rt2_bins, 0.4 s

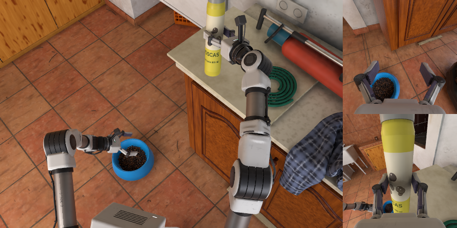R 695 -228 1024, 84 49 -23, 47 -87 -16, 54. L 624 142 390, 29 -79 -54, -94 -34 -1, 96. Camera -119 -188 1807, 54 9 -84, 5 -100 -8

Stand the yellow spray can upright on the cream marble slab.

0 169 64 129 122 93 98 136 128 128 128 128 128 128 0
